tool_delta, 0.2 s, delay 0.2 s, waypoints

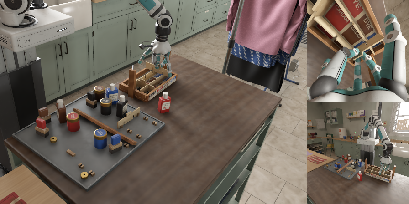R 89 716 1359, -1 100 4, 57 -2 82, 3, tips 0 -7 146, 92 -30 144, 6 8 146, -7 8 147, -89 -29 145. Base. Camera 1683, 5 57 82, 100 -9 0

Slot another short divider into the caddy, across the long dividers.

R499499527501499500497t500507495i500500500m493492494r505494496l500500500 B500500500
